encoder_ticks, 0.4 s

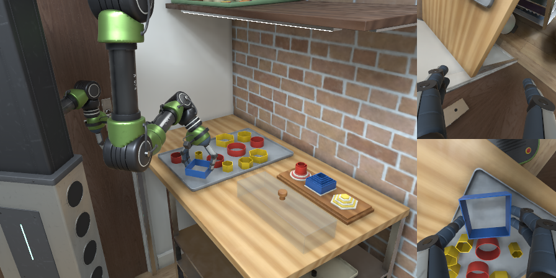R joints 5 -17 115 -40 -100 -90, 334 -314 64, 0 0 -100, 21 98 0, 75, tips 0 -45 145, 12 47 146, -12 47 146. L joints -18 -8 112 4 -108 -3, 458 79 99, 53 -27 -80, -76 26 -60, 126, tips 0 75 145, 12 -74 147, -12 -74 147. Torso joints 769. Base. Camera -713 -603 682, 88 21 -43, 21 -98 -4
2107,1852,3353,1589,908,1028,75,0,-45,145,12,47,146,-12,47,146,1846,1956,3323,2090,824,2009,126,0,75,145,12,-74,147,-12,-74,147,769,0,0,2048

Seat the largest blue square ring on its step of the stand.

2327,1913,3377,1589,924,878,61,0,-36,144,12,38,146,-12,38,146,1846,1957,3323,2090,824,2009,126,0,75,145,12,-74,147,-12,-74,147,769,0,0,2048
